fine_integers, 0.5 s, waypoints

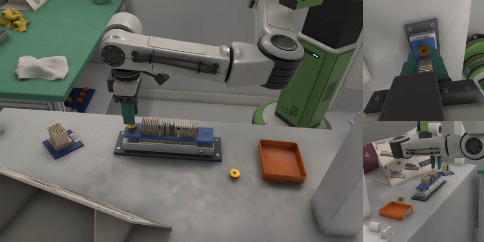R 822 81 113, 0 0 -100, -57 -82 0, 32. Base. Camera 1037 653 608, -42 -64 -65, -85 52 4
82212,8081,11288,-29990,9309,14,3209,0,0,0

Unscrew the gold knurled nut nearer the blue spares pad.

82229,8056,11325,-19744,24435,25,3208,38,-6,4
